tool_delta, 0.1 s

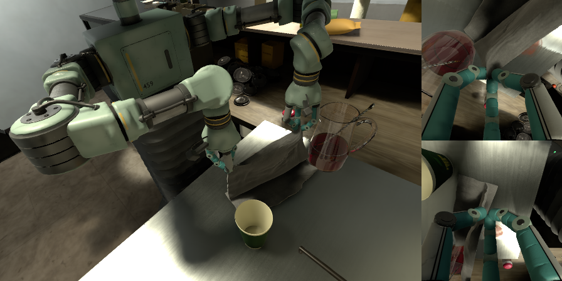R -28 449 383, 1 100 0, -25 0 97, 2, tips 0 -17 145, 5 0 147, -4 -1 148. L 201 448 508, 0 100 0, -95 0 -32, 4, tips 0 9 145, 11 -5 145, -7 -4 146. Camera 1519, -10 68 73, 99 15 0

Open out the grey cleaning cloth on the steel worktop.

R513541547500501501533t500523486i466483468m536483465 L457506546500500500524t500476484i469517474m532518471
